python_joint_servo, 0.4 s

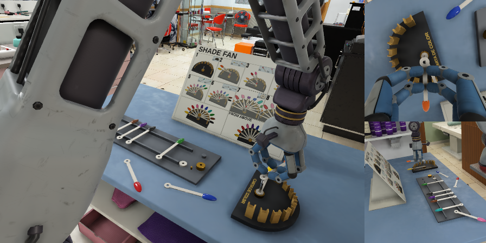R joints 20 24 111 0 45 -90, 773 -177 66, 1 -1 -100, 34 94 0, 4, tips 18 -10 130, 18 10 130, -18 10 130, -18 -10 130. Torso joints 361. Base. Camera 267 -215 437, 76 45 -48, 54 -84 6
arm.servo_j([0.357, 0.418, 1.933, -0.004, 0.784, -1.575])
arm.gripper.move(0.004)
arm.move_thumb(0.018, -0.010, 0.130)
arm.move_index(0.018, 0.010, 0.130)
arm.move_middle(-0.018, 0.010, 0.130)
arm.move_ring(-0.018, -0.010, 0.130)
torso.move(0.361)
base.move(0.000, 0.000, 0.000)

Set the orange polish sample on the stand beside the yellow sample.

arm.servo_j([0.357, 0.427, 1.938, -0.004, 0.770, -1.578])
arm.gripper.move(0.000)
arm.move_thumb(0.018, 0.001, 0.122)
arm.move_index(0.018, -0.010, 0.116)
arm.move_middle(-0.018, -0.011, 0.116)
arm.move_ring(-0.018, 0.010, 0.116)
